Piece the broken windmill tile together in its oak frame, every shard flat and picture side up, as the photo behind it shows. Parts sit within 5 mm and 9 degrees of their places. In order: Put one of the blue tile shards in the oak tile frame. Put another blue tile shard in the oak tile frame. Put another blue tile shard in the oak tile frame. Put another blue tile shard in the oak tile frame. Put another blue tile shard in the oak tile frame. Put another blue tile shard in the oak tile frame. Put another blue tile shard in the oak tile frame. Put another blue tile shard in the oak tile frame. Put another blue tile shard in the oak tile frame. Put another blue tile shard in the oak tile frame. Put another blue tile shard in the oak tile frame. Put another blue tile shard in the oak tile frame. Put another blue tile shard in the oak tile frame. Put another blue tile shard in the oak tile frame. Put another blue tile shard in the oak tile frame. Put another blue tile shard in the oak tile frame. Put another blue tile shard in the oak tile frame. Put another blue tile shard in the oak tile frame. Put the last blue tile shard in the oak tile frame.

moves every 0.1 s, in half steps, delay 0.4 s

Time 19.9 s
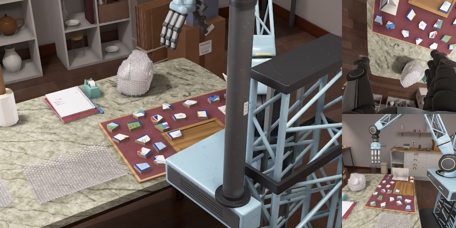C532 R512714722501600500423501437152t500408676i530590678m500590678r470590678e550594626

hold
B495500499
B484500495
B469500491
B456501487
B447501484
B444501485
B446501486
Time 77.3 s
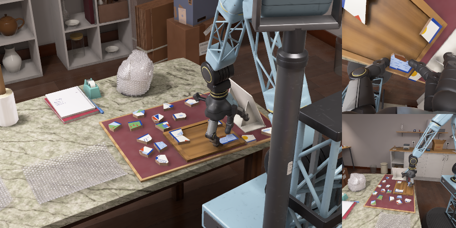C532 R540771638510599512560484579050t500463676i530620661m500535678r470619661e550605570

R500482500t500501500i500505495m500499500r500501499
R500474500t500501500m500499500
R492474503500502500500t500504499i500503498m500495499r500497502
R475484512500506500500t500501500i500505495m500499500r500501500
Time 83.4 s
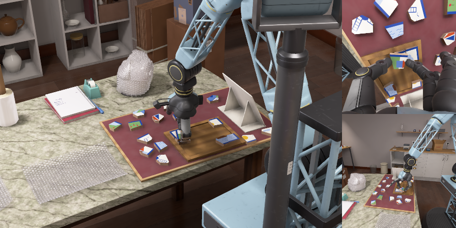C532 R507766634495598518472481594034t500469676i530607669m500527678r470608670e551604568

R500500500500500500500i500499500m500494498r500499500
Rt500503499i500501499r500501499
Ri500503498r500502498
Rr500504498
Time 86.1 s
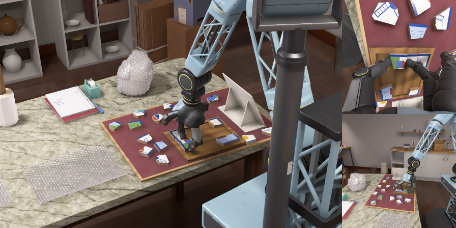C532 R509771630492598516456482588037t500468676i530610668m500528678r470610669e553605572

Ri500507495
hold
hold
R500494500t500498500m500501500
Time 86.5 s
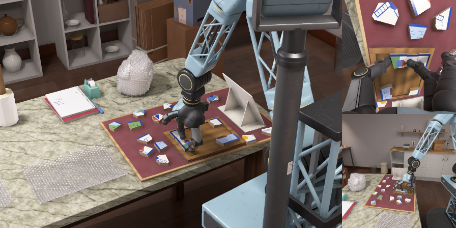C532 R509771630492598516456482588042t500466676i530615665m500531678r470614666e553605572

R500486500
R500476500t500499500i500502498r500502498
R498472500i500503497r500504497
R484478496498494500500i500504496r500504497
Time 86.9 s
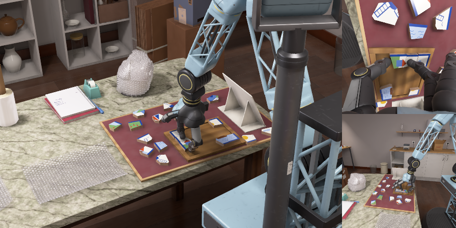C532 R509771630492598516456482588042t500466676i530620661m500532678r470619661e553604571

R466488495496486498500r500503498
R444494492494478495500r500501499
R425494488492472495500i500502499
R409496485490466495500
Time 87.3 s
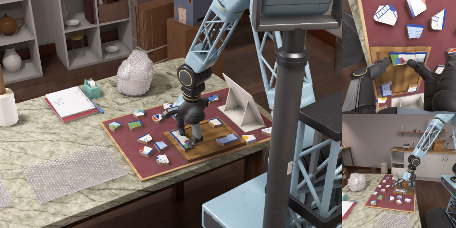C532 R509766630492598516456482588045t500465676i530621660m500533678r470623659e556603568

R401500484489462493500r500503497
R407504485491464493500
R419506488493468493500e466528539
R443504490494478495500
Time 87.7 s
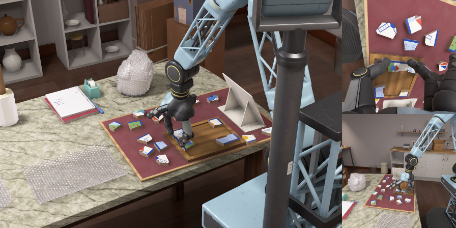C532 R495765628493599510440488579045t500465676i530625657m500533678r470622659e551605573

R462506494498486498500
R482504496
R494500497500498502500
R502500500
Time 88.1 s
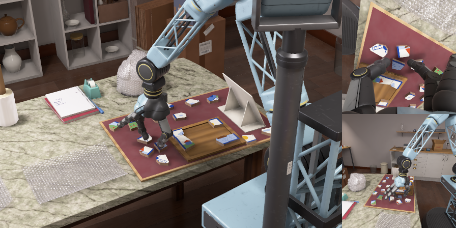C532 R477765625498600502421497561045t500465676i530625657m500533678r470622659e543611581

hold
hold
hold
hold
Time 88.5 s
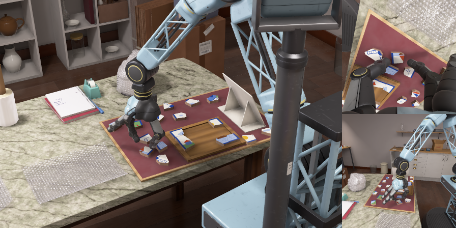C532 R473766625498600502418497558045t500465676i530625657m500533678r470622659e542612582

R504514502
R507530507500502500500
R505536507
R502530502
R502522500
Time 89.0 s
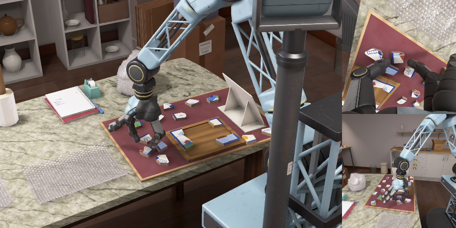C532 R473766625497600502418497558045t500465676i530625657m500533678r470623659e541613582

R502514500500500500500
R500506500
hold
R500504500
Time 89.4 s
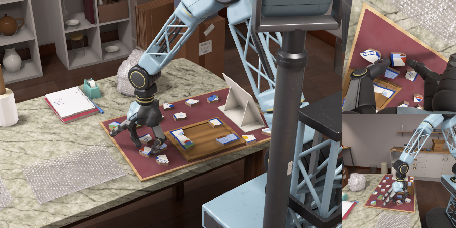C532 R474773625498600502419497559045t500465676i530625657m500533678r470623659e539615586

hold
Rt500499500
hold
hold
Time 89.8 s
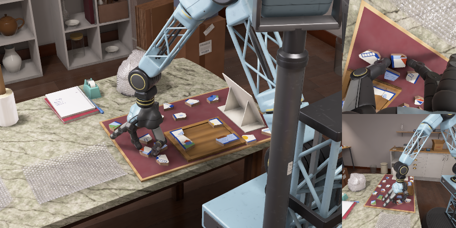C532 R474774626498600501419498559044t500465676i530625657m500533678r470623659e538616586

R500502500
R500500500
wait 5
Rm500499499r500502498
Rt500503500m500495499
Rt500505500m500495500
hold
Rt500505500m500496500
Rt500501500m500499500
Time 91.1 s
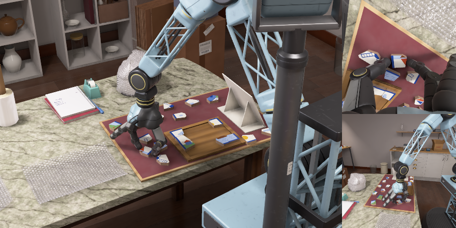C532 R474774626498600501419497559044t500465676i530625657m500532678r470622659e538616586

Rt500503499i500497502m500494498r500501499
R500498500i500494505r500498502
R500490500t500504499i500493506m500493498r500496503
R500478500i500492506r500495504
R500464500i500492506r500496503
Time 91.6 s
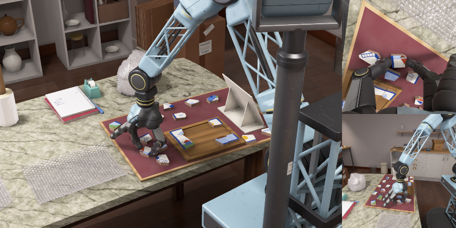C532 R474774626498600501419497559037t500468676i530624657m500528678r470621660e538616586

R512466505500496500500i500492506r500495504
R529482511500488498500i500492505
R554492520498478498500
R580494528498468498500r500500499
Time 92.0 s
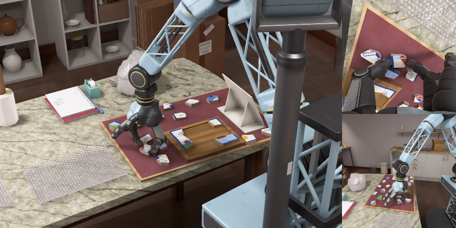C532 R474770626498600502419497559035t500469676i530615665m500527678r470616664e541614583

R599494534500460498500i500498501r500501499
R607496539500456498500
R607498539498456498500r500495503
R605500537498458498500i500499501r500495503
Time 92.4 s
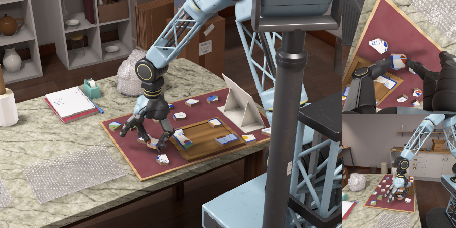C532 R486767629499600501411498545035t500469676i530607670m500527678r470612667e549611584

R603500537500458498500
R603500537500458496500r500496502e531490493
R605502537500458496500e510490485
R597502534500460496500e511494489
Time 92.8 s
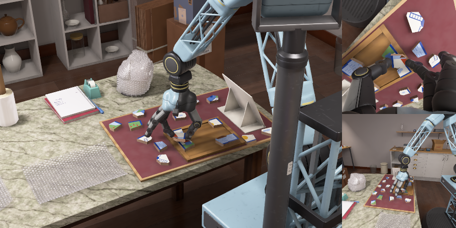C532 R509766637499600500401499513035t500469676i530606670m500527678r470610668e563609585

R595504534502462496500e511496493
R576504528502468496500e503498494
R551504517500478498500e496500498
R527502509500488498500e492500499
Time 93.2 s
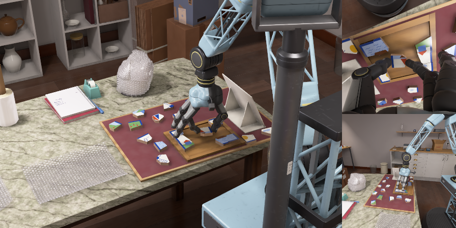C532 R531767645501600500402501482035t500469676i530606671m500527678r470606670e569607584

Re494500499
R500500500
hold
hold
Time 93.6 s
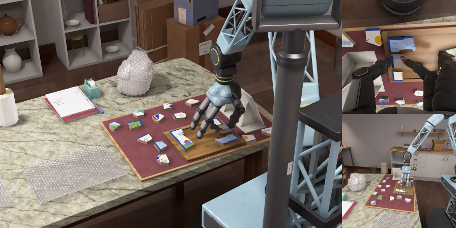C532 R544767649502600500407502465035t500469676i530605671m500527678r470606670e570607583

hold
hold
R498504500500502498500
R498510500
R498516502
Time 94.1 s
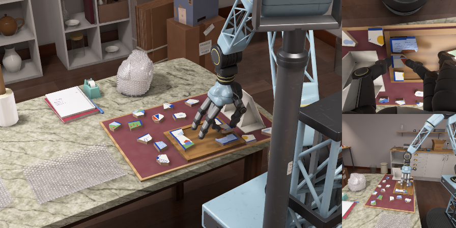C532 R544768649502600501407502465035t500469676i530605671m500527678r470606670e569607583

R500516500
R500512500
R502508500
R504506498
R506504497
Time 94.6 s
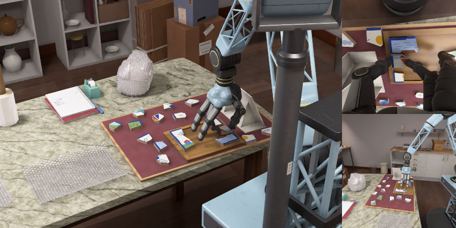C532 R543770649503600501406503465035t500469676i530605671m500527678r470606670e568608585

hold
hold
hold
Rt500502500m500497500
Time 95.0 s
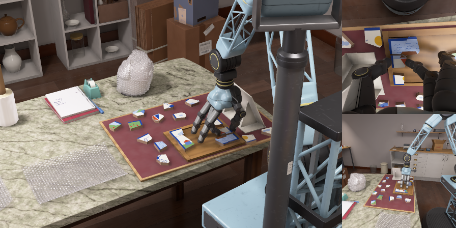C532 R544772649503600501406503465035t500469676i530605671m500527678r470606670e568608586

Rt500501500m500499500
Rt500499500m500501500
hold
Rt500498500m500501500
Rt500498500m500501500
